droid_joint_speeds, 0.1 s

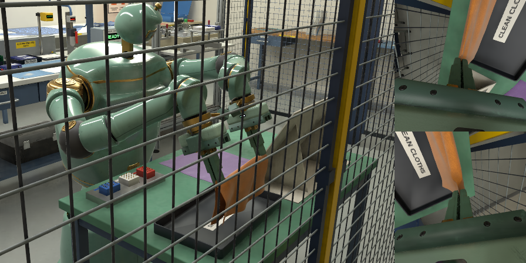R joints 98 36 -56 82 102 -118 -17, 693 -248 167, 44 4 -90, 90 5 44, 3. L joints 123 -4 -97 55 114 -98 3, 683 -35 170, 44 4 -90, -90 -5 -44, 2. Torso joints 178. Base. Camera 1254 -1069 615, -57 75 -32, 79 61 3

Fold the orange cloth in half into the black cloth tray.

[-0.05, -0.17, 0.09, -0.32, -0.34, 0.31, -0.42, 0.96, 0.00, -0.13, -0.21, -0.27, -0.08, 0.23, -0.10, 0.97, 0.001, 0.000, 0.000, 0.00]
